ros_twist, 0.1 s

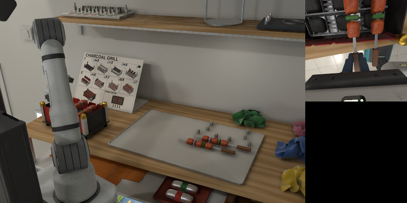R 296 388 986, 0 0 -100, 10 -99 0, 15. Base. Camera -457 -775 1638, 71 57 -42, 61 -79 -3

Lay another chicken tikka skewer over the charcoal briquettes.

twist: {linear: {x: -0.001, y: 0.000, z: -0.063}, angular: {x: 0.00, y: 0.00, z: 0.00}}
gripper: {position: 0.000}
cmd_vel: {linear: {x: 0.000, y: 0.000}, angular: {z: 0.00}}
